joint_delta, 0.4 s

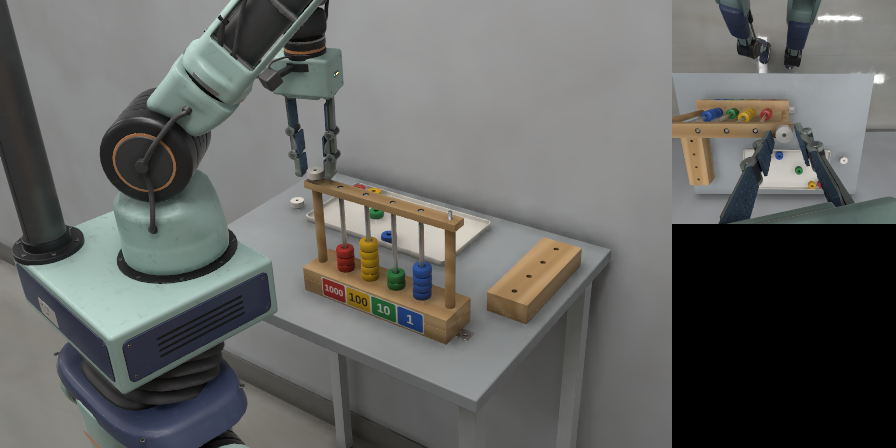R joints 47 45 86 130 -54 60 -135, 358 127 226, 0 0 -100, -44 90 0, 37. Torso joints 413. Base. Camera -379 -819 781, 55 68 -49, 75 -66 -7

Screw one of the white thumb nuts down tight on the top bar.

R501510507500492508454500 B500500500
